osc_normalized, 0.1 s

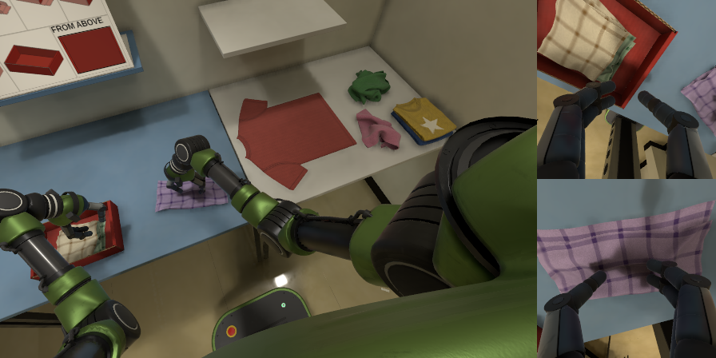R 597 53 37, -1 -2 -100, -32 -95 2, 55, tips 0 -37 145, 12 35 146, -12 35 146. L 550 340 116, 0 0 -100, 41 -91 0, 31, tips 0 25 146, 12 -23 146, -12 -23 146. Base. Camera 95 -25 842, 46 -21 -86, -41 -91 0

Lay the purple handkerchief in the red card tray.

[0.000, 0.000, 0.000, 0.000, 0.000, 0.000, 0.12, 0.000, 0.000, 0.000, 0.000, 0.000, 0.000, 0.000, 0.000, 0.000, 0.000, 0.000, 0.000, 0.000, 0.000, 0.000, 0.51, 0.000, 0.000, 0.000, 0.000, 0.000, 0.000, 0.000, 0.000, 0.000, 0.000, 0.000, 0.000]
